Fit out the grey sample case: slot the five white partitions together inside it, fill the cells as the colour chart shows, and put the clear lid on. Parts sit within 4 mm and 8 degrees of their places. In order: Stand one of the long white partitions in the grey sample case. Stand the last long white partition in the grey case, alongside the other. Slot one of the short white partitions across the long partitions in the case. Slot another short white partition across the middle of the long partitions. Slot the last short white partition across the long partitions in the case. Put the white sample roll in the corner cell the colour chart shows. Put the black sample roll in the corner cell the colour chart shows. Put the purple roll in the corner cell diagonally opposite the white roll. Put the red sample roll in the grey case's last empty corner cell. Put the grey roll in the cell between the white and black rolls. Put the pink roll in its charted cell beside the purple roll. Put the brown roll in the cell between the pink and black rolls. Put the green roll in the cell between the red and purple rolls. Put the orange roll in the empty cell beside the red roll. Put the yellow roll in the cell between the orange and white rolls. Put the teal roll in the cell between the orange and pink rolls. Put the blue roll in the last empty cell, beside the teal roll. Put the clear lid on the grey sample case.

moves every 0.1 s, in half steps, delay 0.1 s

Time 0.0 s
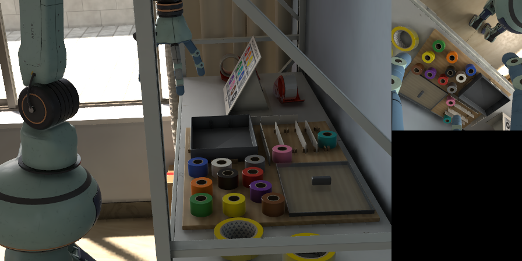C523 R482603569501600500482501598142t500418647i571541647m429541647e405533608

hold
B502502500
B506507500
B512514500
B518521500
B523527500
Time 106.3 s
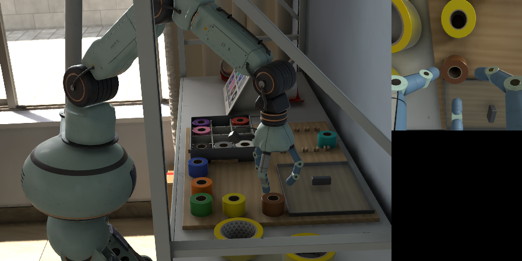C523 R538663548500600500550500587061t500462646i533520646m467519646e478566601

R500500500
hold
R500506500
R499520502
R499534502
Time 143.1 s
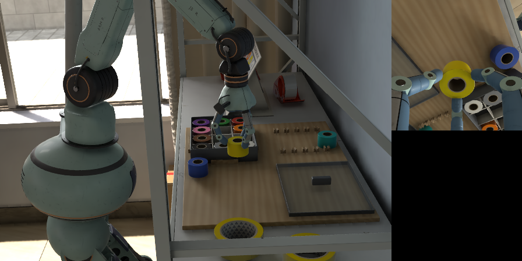C523 R520653593501600499453501588049t500468646i528516646m472516646e457542629

R516500606502496501500
R515500608
R515498608503498499500
R516502606503498499500
R516506603
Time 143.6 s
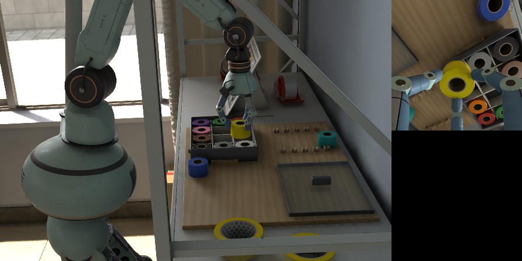C523 R524653622501600499451501587049t500468646i528516646m472516646e455540638

R512518583502498501500
R508536549
R505536521503498499500
R501520507
R499504502
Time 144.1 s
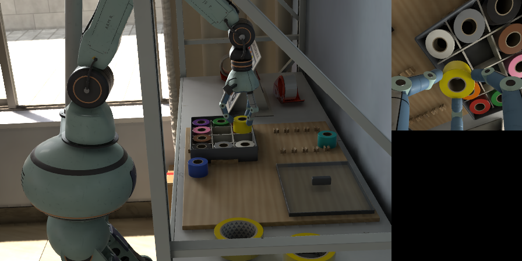C523 R527659640501600500450501586049t500468646i528516646m472516646e459542642

hold
hold
hold
R501508498
R501516498
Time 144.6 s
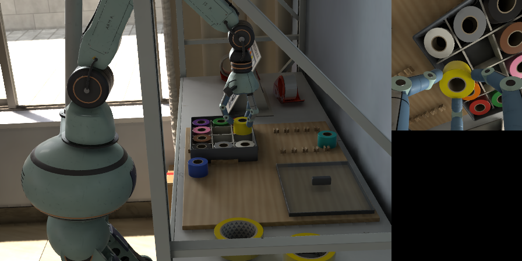C523 R527659640501600500450500586049t500468646i528516646m472516646e459542642

R503518499
R504518500
R503520499
R501520498
R500522500
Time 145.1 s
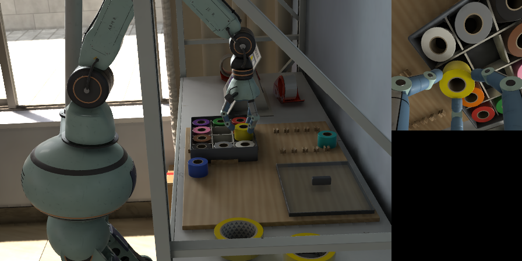C523 R528665640501600500450500586049t500468646i528516646m472516646e463544642

R500522500
R500520500498500499500
R500516500
hold
hold
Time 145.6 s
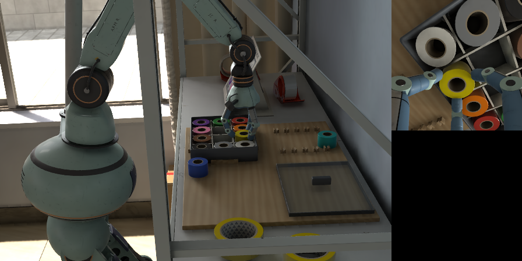C523 R528670640501600500450501586049t500468646i528516646m472516646e466546642

R498500499
hold
R500500500t500510497i488494496m513493496
Rt500503499i496498499m504498499
Rt500499500i501500500m499500500
Rt500497500i503501500m497501500
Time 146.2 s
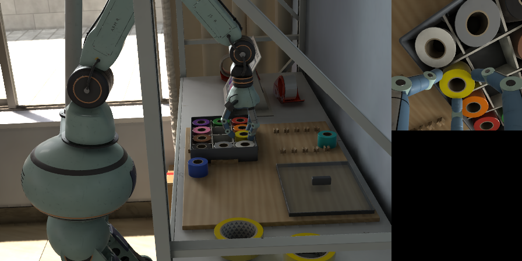C523 R528670640501600500450501586050t500467646i528517646m472517646e466546642

Rt500496500i503502500m497502500
hold
Ri502501500m498501500
Rt500499500m498501500
R500496500t500499500
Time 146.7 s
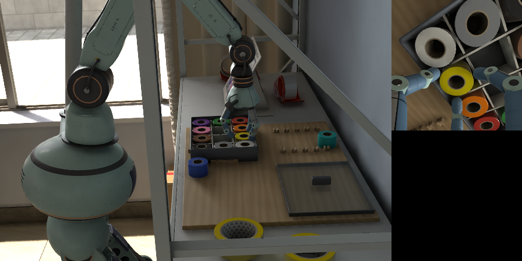C523 R528670640501600500450501586058t500463646i532519646m468519647e466546642

R500476500
R507454499500502500500
R537454499500506500500
R573470498500510500500
R598486498502512501500
